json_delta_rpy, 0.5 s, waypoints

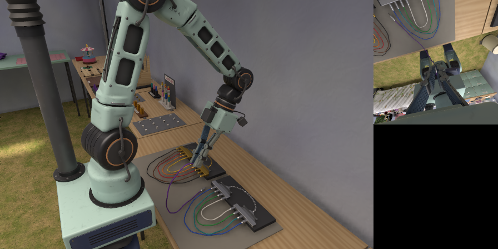R 284 3 302, -48 0 -88, 1 -100 0, 8. Base. Camera -49 -586 791, 40 79 -47, 89 -46 -1

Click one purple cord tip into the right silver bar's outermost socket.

{"arm": {"position": {"x": 69.8, "y": -92.4, "z": -124.6}, "rotation": {"roll": 1.3, "pitch": -24.2, "yaw": -0.4}, "grip": 0.00}, "base": {"forward": 0.1, "left": 0.0, "turn_left": 0.0}}
